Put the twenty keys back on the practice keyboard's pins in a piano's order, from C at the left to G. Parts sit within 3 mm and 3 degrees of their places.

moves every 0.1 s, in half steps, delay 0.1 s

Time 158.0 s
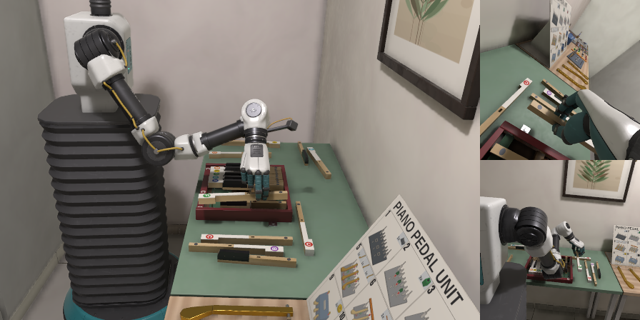C524 R513633503503600495497495400008t515536624i524558625m506559625r490542556l478542551e439617542

R506524583500502500500
R503528547500502500500
R501524520
R499512504
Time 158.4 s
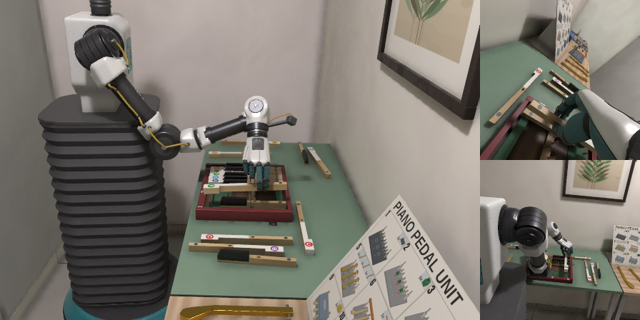C524 R515637520503600495495495400008t515536624i524558625m506559625r490542556l478542551e440618557

hold
hold
hold
hold
R499502502498498500500
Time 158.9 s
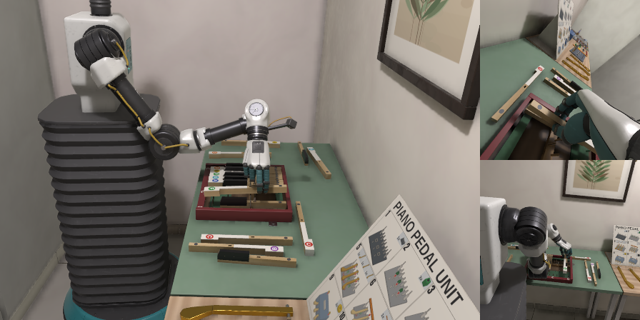C524 R515639521503600495495495400008t515536624i524558625m506559625r490542556l478542551e439618557

R499508502497498503500
R499512504
R499510502
R499508502499500496500
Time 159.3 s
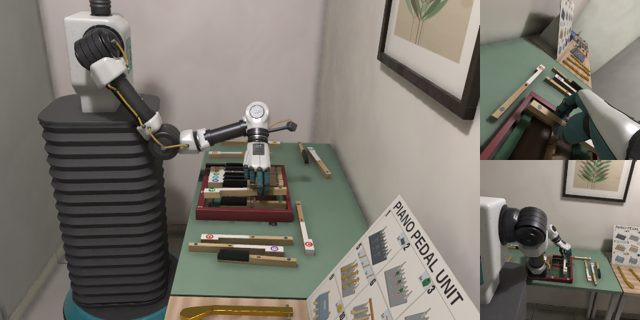C524 R515641521502600494496494400008t515536624i524558625m506559625r490542556l478542551e439618558

R496506501500500494500
R494506501500500492500
R496506501500500494500
R496504501499500496500
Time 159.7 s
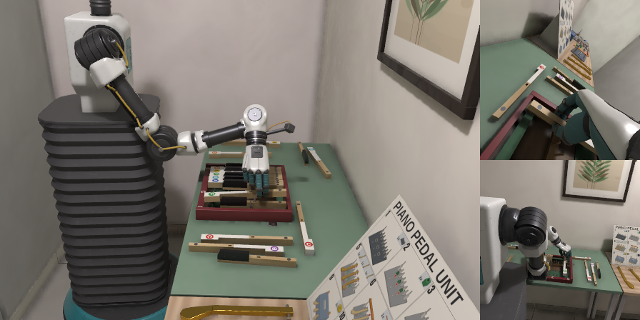C524 R515643521506600494496494400008t515536624i524558625m506559625r490542556l478542551e437619557

R499500502499500496500
R497502503499500496500
R497504503500500494500
hold
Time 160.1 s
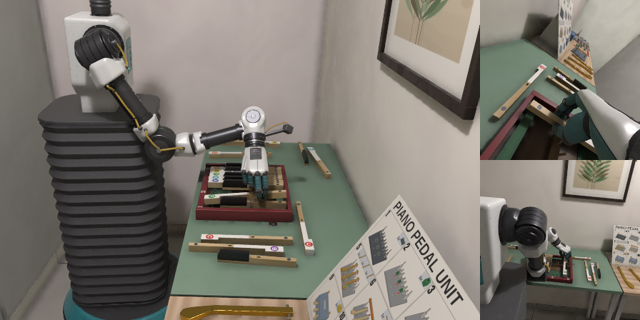C524 R515644521508599494496494400008t515536624i524558625m506559625r490542556l478542551e436620558

hold
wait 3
Rt501507498i499496499m500496498
Rt501500500i500499500m500499500
Rt500498500i500502500m500502500
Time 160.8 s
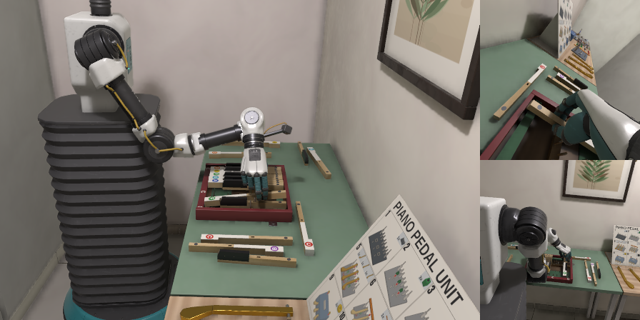C524 R515645521510599494495494400008t515536624i524559625m506559625r490542556l478542551e435621557

Rt500497500i500503500m500503500
hold
Ri500501500r500500501
Rt500499500r500498503l500500503
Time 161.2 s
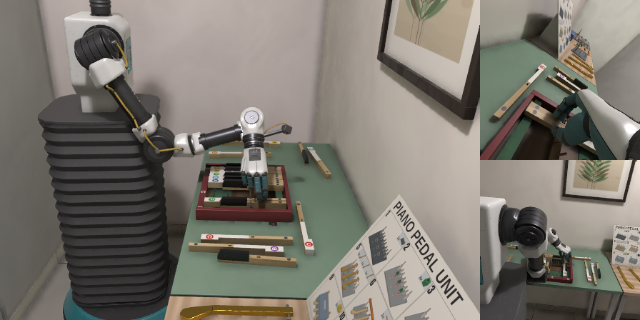C524 R515645521510599494495494400014t515532624i524561625m506562625r490542556l478542551e435621557

Ri500501500r500498506l501498505
R498488500r500499504l500499503
R498474500l501498504
R499458494t500498500i500502500m500502500r500500502
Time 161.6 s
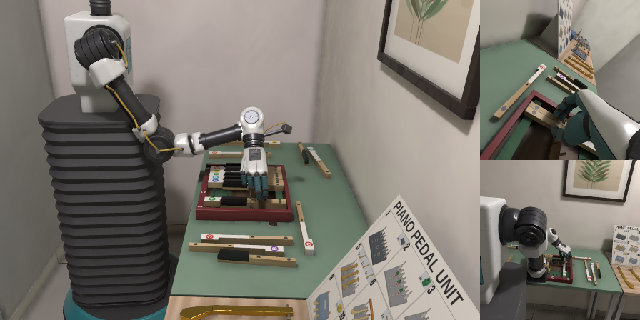C524 R515644521510599494495494400015t515532624i524562625m506562625r490540561l478540555e435621557

R499450486l501499503
R502456458500500502500r500500502l500500502
R504476425501502504500r500500502
R506490391500504506500r500500502l500500501
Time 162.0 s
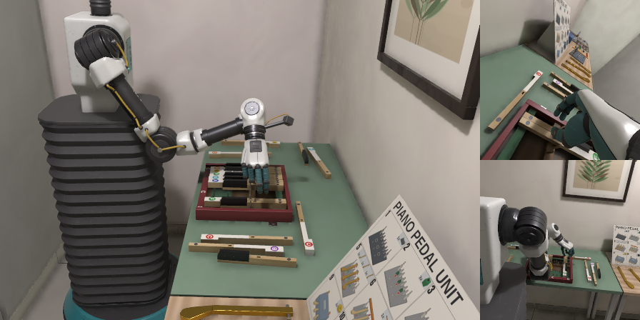C524 R515636516509599494495495400019t515530624i524564625m506564625r490540564l479539559e437619554

R507496370500504506500r500500502
R507494362501504506500
R508494360501504506500
R507496362501504506500
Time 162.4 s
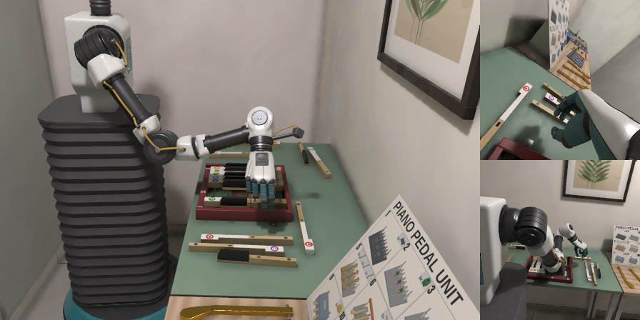C524 R517636491504600495493495400019t515530624i524564625m506564625r490540566l478539559e440614537

R507504364500504506500
R506520377499504504500t501503500i500499500m500499500
R504542400501504504500t501507498i500497499m500497499r500500498l501500499
R502550434t500502500i500499500m500499500r500500501l501500500
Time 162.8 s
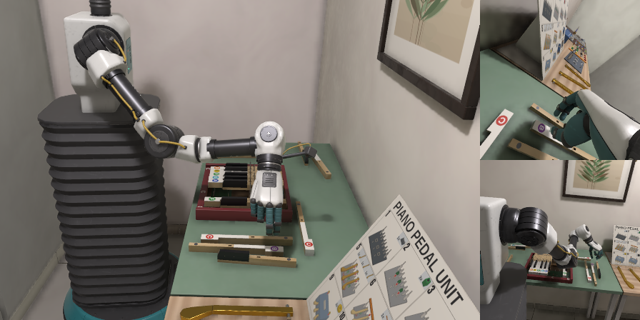C524 R519639465500600496490496401017t515532624i524564625m506563625r490540566l478539559e445604523

R500542467t500498500i500499500r500500501
R500524492l500500501
R499508502
hold
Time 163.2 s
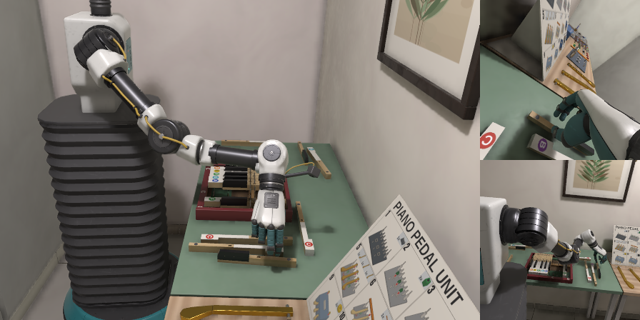C524 R519647458499600497489497401016t515532624i524562625m506563625r490540566l479539560e449599522

hold
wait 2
R496506501t500498500i500502500m500501500
R496514501
R496526501m500501500
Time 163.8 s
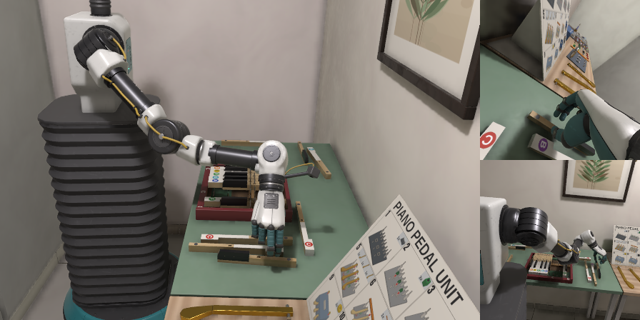C524 R519647458500600496490496401017t515531624i524562625m506563625r490540566l479539560e449600522

R496530501
R498530500
R499522502
R497512503
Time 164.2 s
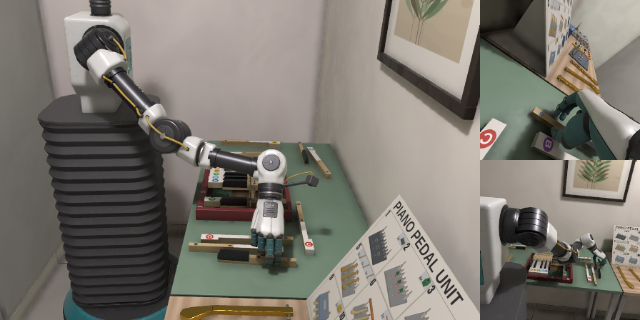C524 R519653458499600496490496401020t515529624i524564625m506564625r490540566l479539560e449600523

R497504503
R496498501498500500500
hold
hold
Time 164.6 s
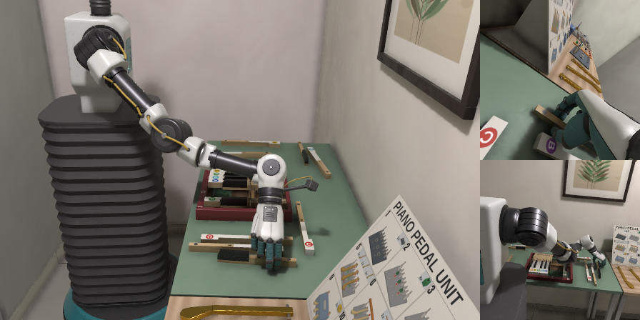C524 R519656458499600496490496401020t515529624i524564625m506564625r490540566l479539560e450599524

Rt500504500i500496500m500495500
hold
Ri500496500m500495500
Rt500503500i500496500m500495500
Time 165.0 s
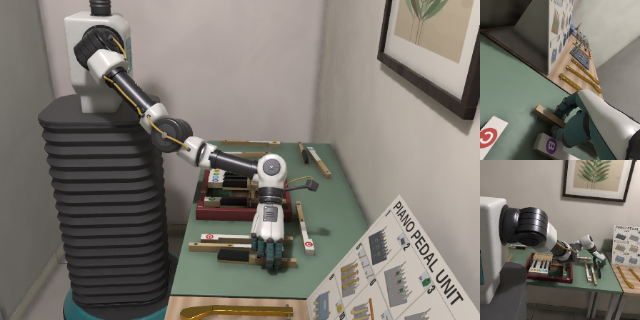C524 R519656458499600496490495401013t515532624i524561625m506560625r490540566l479539560e450599524

Rt500503500i500496500m500495500
Rt500499500i500495500m500500499
Rt500501500i500499500m500498499
Rt501507498i499498499m500496498r500500499l500500499
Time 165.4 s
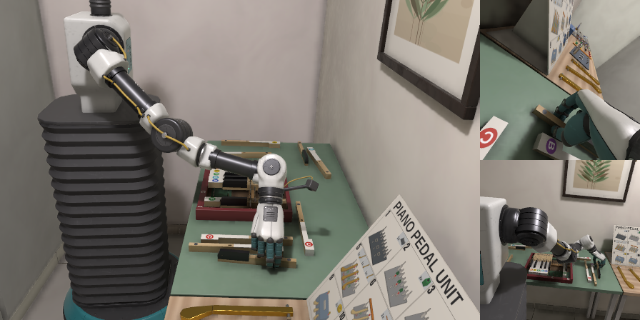C524 R519656458499600496490495401011t515532624i524557626m506557625r490540566l479539560e450599524

Rt501513496i499497498m500493498r500500497l500500497
Rt501516495i499494498m499493497l501500497
Rr500500497
R497486503t501514496i499494498m499493497r500500497l501501497
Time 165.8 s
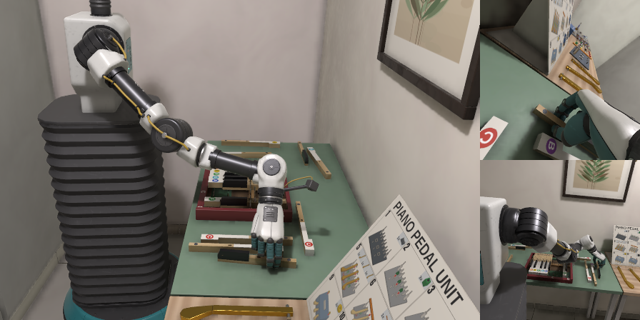C524 R519656458499600496490496401008t515534624i524557625m506556625r490540563l479539557e450599524

R497474503
R496448501r500500497l500500498
R496428501r500501497l500500498
R496422501
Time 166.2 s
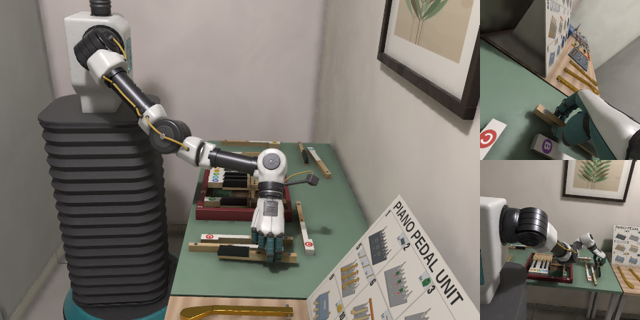C524 R519650458499600495490495401008t515534624i524557625m506556625r490540560l479540554e449600523

R497436503r500501497l500501498
R499460502
R499478502
Rm500492496r500501499l500501499
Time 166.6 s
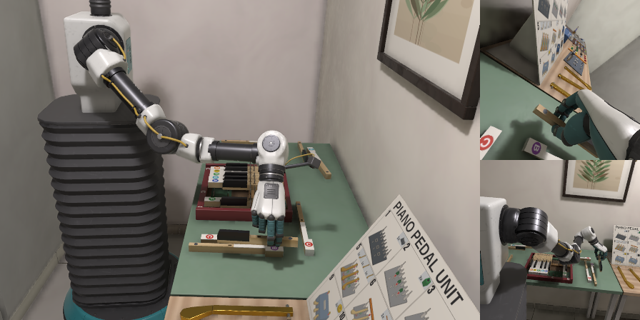C524 R519640458499600496490495401008t515534624i524557625m506556625r490541557l478541552e448599521

hold
hold
R498484509r499501499
R497470519
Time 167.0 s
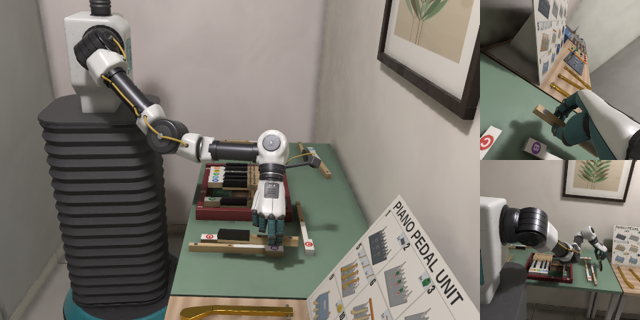C524 R519640458499600496490496401008t515534624i524557625m507556625r490542556l478542551e448599521

R498460548500498500500
R497460579500496500500
R499472610500494498500
R497486629500494498500
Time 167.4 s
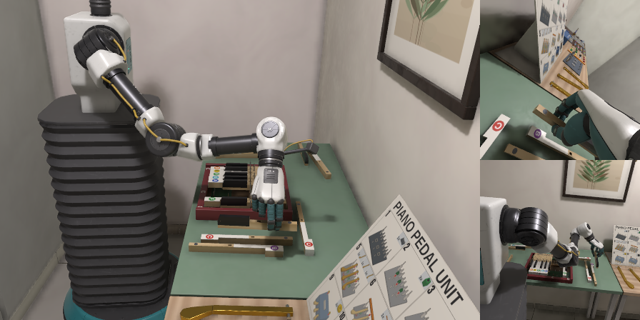C524 R519633468499600495491495400008t515534624i524557625m507556625r489543556l478542551e447602522

R498496639
R498496641500496500500
R500496640500494500500
R498498639502494500500
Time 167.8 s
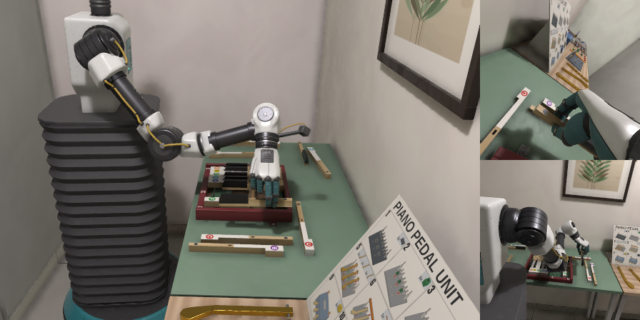C524 R519633494501600495495495400008t515534624i524557625m507556625r489543556l478542551e445610535

R497498635501494498500
R497500627500494498500
R498510606
R499522579500498500500
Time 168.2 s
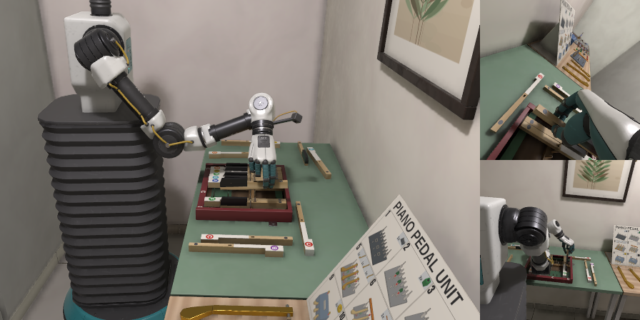C524 R519633519502600495499495400008t515534624i524557625m507556625r489543556l478542551e443615554

R499528544
R499524519
R499512504
R499502502
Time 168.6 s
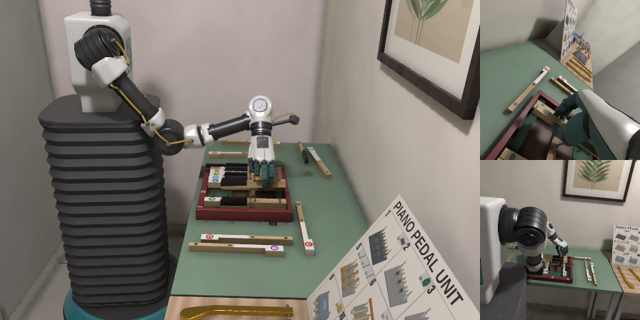C524 R519638527502600495499495400008t515534624i524557625m507556625r489543556l478542551e442616562

hold
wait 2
R498502500
R500508500
R500512500
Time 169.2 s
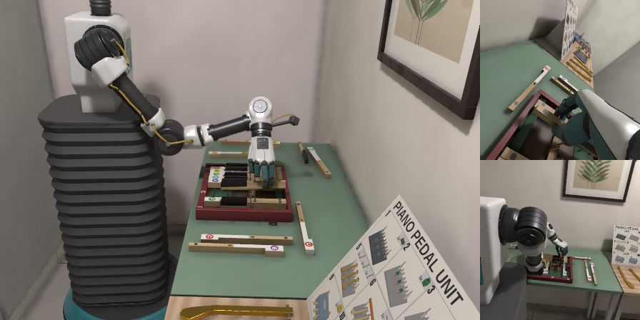C524 R519639527502600495499495400008t515534624i524557625m507556625r489543556l478542551e442616562

R500510502
R499508502501498498500
R497506503500498494500
R494506501500500492500
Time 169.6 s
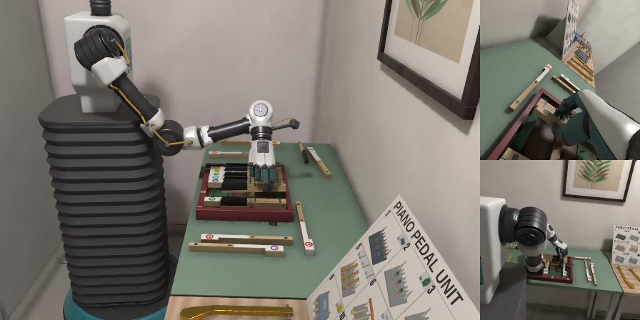C524 R519642527502600495499495400008t515534624i524557625m507556625r489543556l478542551e441617562

R494508501500500492500
R496506501500500492500
R497502503
R497502503499500494500
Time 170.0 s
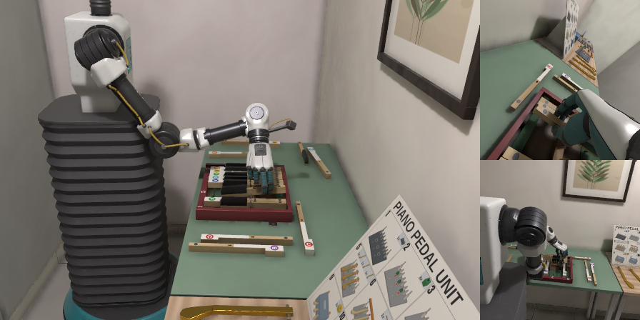C524 R519644527508600496500496400008t515534624i524557625m507556625r489543556l478542551e438619562

R497504503500500494500
hold
hold
Rt502514496i499496499m499491496
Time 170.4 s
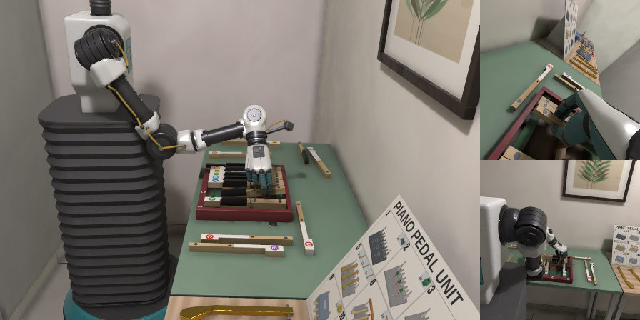C524 R519645527511599496499496400008t515534624i524557625m507556625r489543556l478542551e436620562

hold
hold
Rt501507498i500497499m499495498
Rt499500500i500499500m500499500
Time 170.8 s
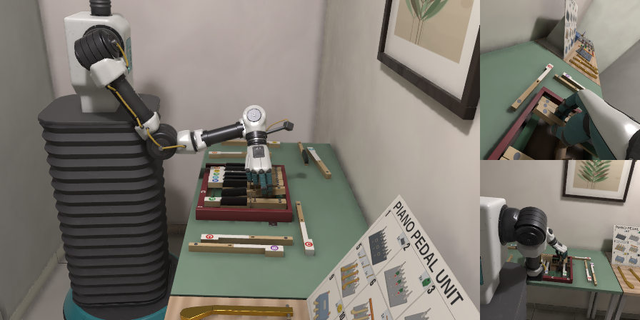C524 R519645527511599496499496400008t516534624i524557626m507556626r489543556l478542551e436620562

Rt500498500i500502500m500502500
Rt500497500i500504500m500504500
Rm500503499
Ri500503500m500504500r500500501l500500501
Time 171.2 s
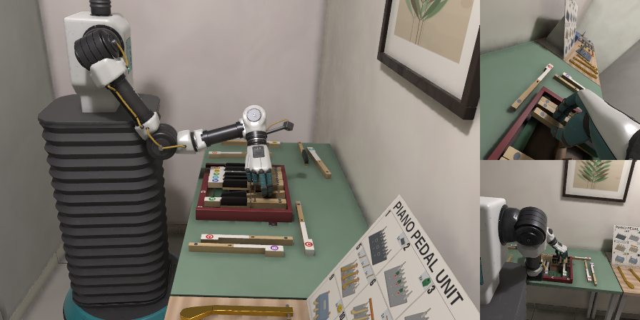C524 R519645527511599496499496400014t515531625i524560626m507559626r489543556l478542551e436620562

Rt500501500m500503500r500500503l501498503
Rt500501500r500499503l501497504
Rm499500500r500498507l501497504
Rl500499505
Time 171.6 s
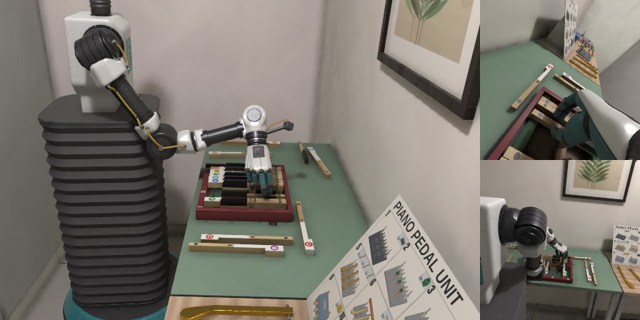C524 R519645527511599496499496400016t515531625i524562626m507563626r490542559l479539555e436620562

R496488501r500500504l500501503
R496472501r500500502l500501503
R502456508498496500500t500495500i500505500m500505500r500500502
R511450518498488500500l501500501
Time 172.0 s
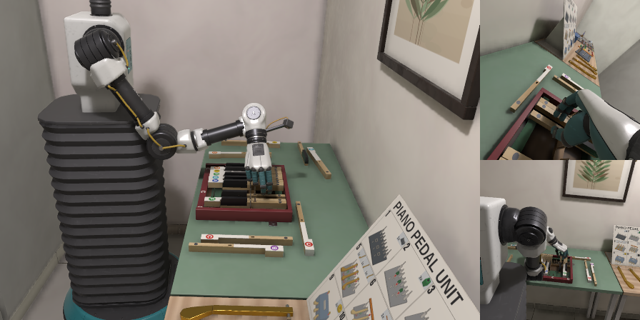C524 R518642527511599496499496400016t515531625i524562626m506562626r490541565l478539559e436620562

R531458540500470502500
R551476564501448504500i500502500
R569490588499428504500
R579496602497418505500
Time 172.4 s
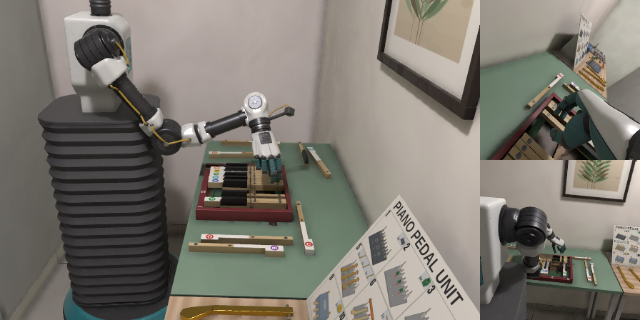C524 R525636536510599498523496403026t515527625i524567626m506567626r490541566l479539560e439618566

R585498609497412505500
R590498612497408505500
R584498605497412503500
R575496595496422501500
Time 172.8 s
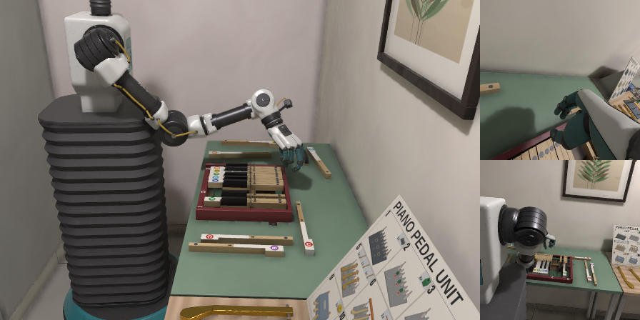C524 R542636556506600501573496432026t515526625i524567626m506567626r490541566l479539560e443613574

R558496574496440501500
R535496549498462500500
R517498525500482500500
hold
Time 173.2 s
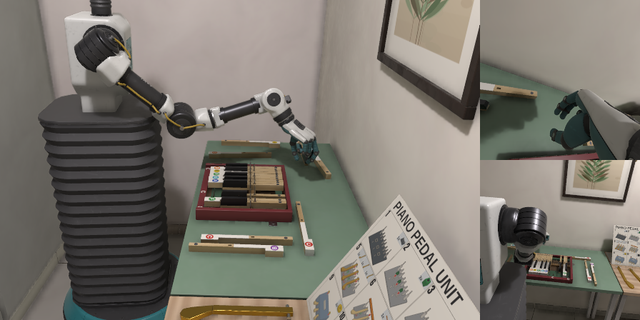C524 R552636568504600500592496461026t515526625i524567626m506567626r490541566l479539560e449607577

hold
hold
hold
B503497505
B510488519
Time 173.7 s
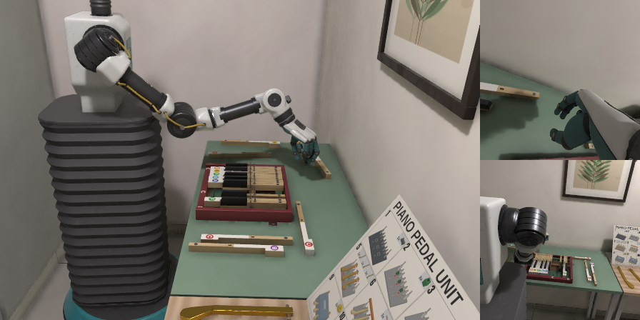C524 R553636569505600501593496462026t515526625i524567626m506567626r490541566l479539560e450607578

B519478535
B523473542
B520478534
R501500498500498500500 B510489516
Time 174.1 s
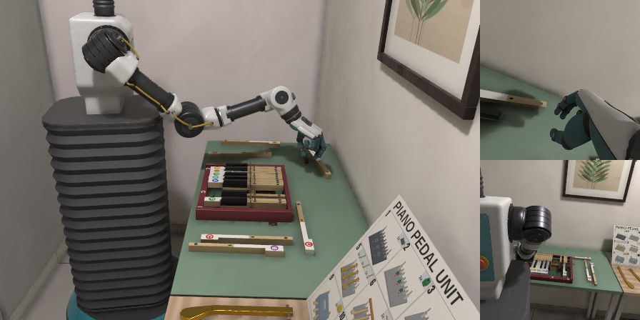C524 R561636576505600501595496470026t515526625i524567626m506567626r490541566l479539560e458607576

hold
hold
hold
hold
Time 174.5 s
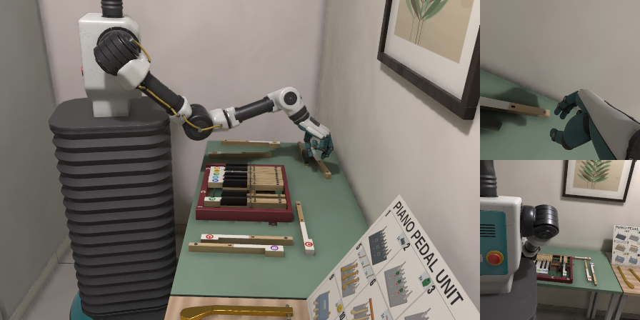C524 R565636579505600501596496474026t515526625i524567626m506567626r490541566l479539560e461608576

R508504492
hold
hold
hold
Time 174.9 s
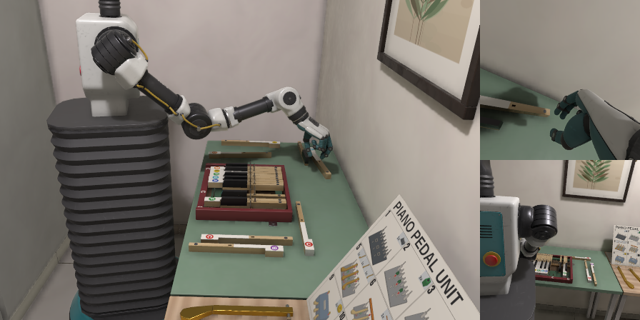C524 R565637578504600501596496473026t515526625i524567626m506567626r490541566l479539560e462607575

hold
hold
R504498507500496500500
R510498516500488500500
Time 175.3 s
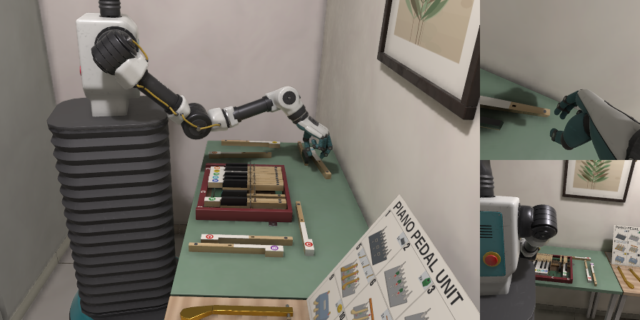C524 R565636578505600501596496473026t515526625i524567626m506567626r490541566l479539560e461607576

R524502539498470500500
R536512561496456501500
R542532570496450501500
R536548563498456499500
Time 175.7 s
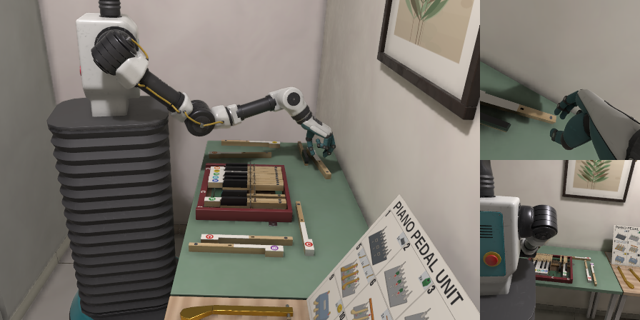C524 R569638585504600501599496490026t515526625i524567626m506567626r490541566l479539560e465603576

R523548542500470498500
R510534522500484498500
R501514506
hold
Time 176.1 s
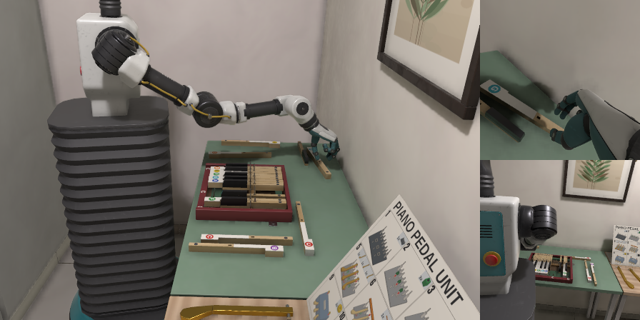C524 R575646593504600500599496512026t515526625i524567626m506567626r490541566l479539560e470597577

hold
hold
hold
R499506502
R499514502
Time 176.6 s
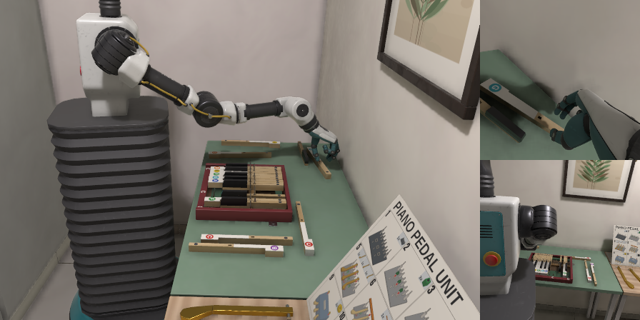C524 R575647593504600500599496512026t515526625i524567626m506567626r490541566l479539560e470597577

R499524502
R498528500500498500500
R498528500
R498522500
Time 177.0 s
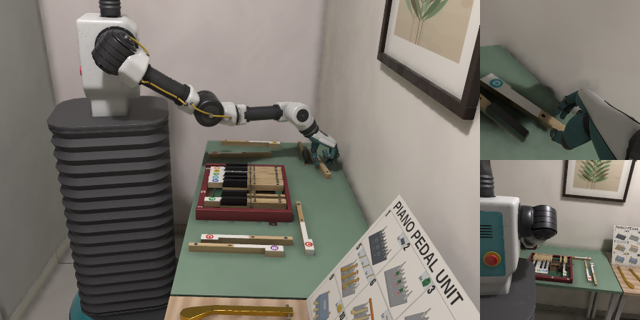C524 R575652594504600500599496513026t515526625i524568626m506567626r490541566l479539560e471597577

R498514500
R496506501
hold
hold
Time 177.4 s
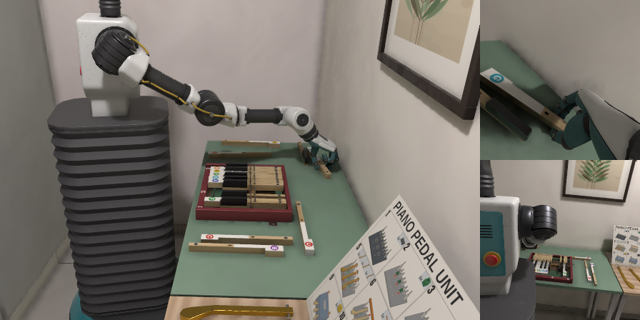C524 R575655593504600500599496513026t515526625i524567626m506567626r490541566l479539560e471596576

hold
Rt500506500i500494500m500494500
hold
Rt500506500i500494500m500494500
Rt500501500i500494500
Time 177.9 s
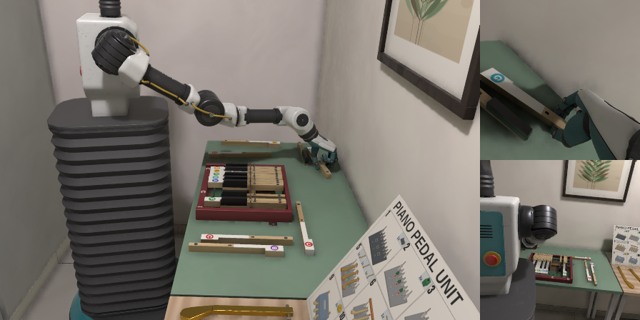C524 R575655594504600500599496513017t515530625i524563626m506563626r490541566l479539560e471596576

Rt500504499i499497499m500498499
Rt501510497i499496498m500496498r500500498l500500498
Rt501516495i499495498m500494497r500500497
Rt501516495i499494498m500493497l501500497
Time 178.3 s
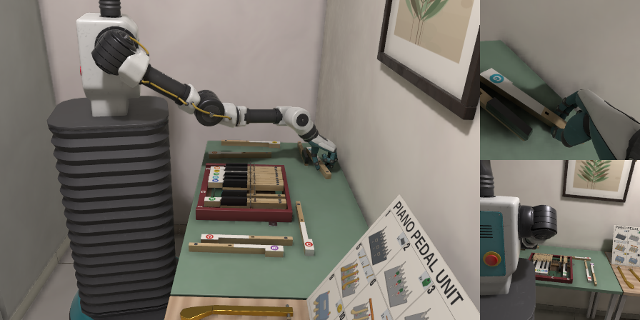C524 R575656594504600500599496513015t515531625i524561625m506561626r490541565l479539559e471596576

R498490500i499492498r500500497
R498482500m499492497r500500497l501501497
R498462500
R497438503r500500497l500500498
